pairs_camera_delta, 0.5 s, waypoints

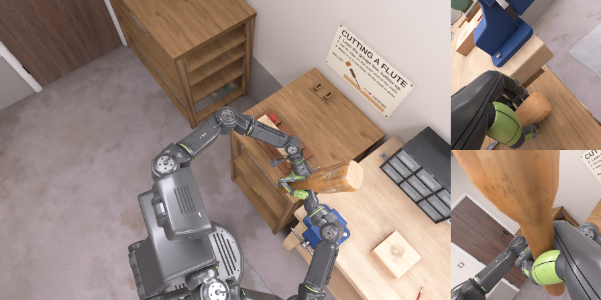R 187 103 1089, -94 -29 20, 34 -89 31, 0, tips 13 50 119, 21 44 123, 5 36 119, -13 50 121, -27 56 110. L 327 146 1471, 7 40 91, -50 -78 38, 32, tips 15 -22 124, 21 -70 125, 4 -69 125, -12 -65 121, -27 -67 109. Base. Camera 2278, -2 -42 -91

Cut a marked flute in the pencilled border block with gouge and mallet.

R: position x=+4 y=+7 z=+12 rotation rx=-6.4 ry=+17.6 rz=-7.5 thumb thumb_x=+3 thumb_y=-9 thumb_z=+4 index index_x=+0 index_y=-1 index_z=+0 middle middle_x=-1 middle_y=+10 middle_z=+6 little little_x=+0 little_y=-4 little_z=-1 | L: position x=+0 y=+0 z=+0 grip=-15 thumb thumb_x=+1 thumb_y=-35 thumb_z=-13 index index_x=-1 index_y=+20 index_z=-6 middle middle_x=+0 middle_y=+13 middle_z=-4 ring ring_x=+0 ring_y=+5 ring_z=-2 little little_x=+0 little_y=+0 little_z=+0 | base forward=+0 left=+0 turn_left=+0.0
